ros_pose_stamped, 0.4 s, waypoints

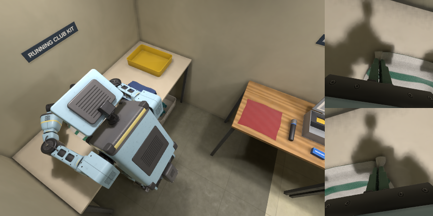R 659 -103 39, 7 -1 -100, 0 -100 1, 4. L 660 97 41, 7 1 -100, 0 -100 -1, 4. Base. Camera -339 253 1204, 28 -48 -83, -86 -51 0
right_pose: {position: {x: 0.6593, y: -0.1027, z: 0.0388}, orientation: {x: 0.999, y: 0.000, z: 0.033, w: 0.004}}
right_gripper: {position: 0.0037}
left_pose: {position: {x: 0.6600, y: 0.0975, z: 0.0414}, orientation: {x: -0.999, y: 0.001, z: -0.036, w: 0.005}}
left_gripper: {position: 0.0039}
base: {forward: 0.0000, left: 0.0000, turn_left: 0.000}

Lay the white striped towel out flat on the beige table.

right_pose: {position: {x: 0.6605, y: -0.1026, z: 0.0324}, orientation: {x: 1.000, y: 0.001, z: 0.027, w: 0.001}}
right_gripper: {position: 0.0038}
left_pose: {position: {x: 0.6619, y: 0.0979, z: 0.0343}, orientation: {x: -1.000, y: -0.001, z: -0.028, w: 0.005}}
left_gripper: {position: 0.0018}
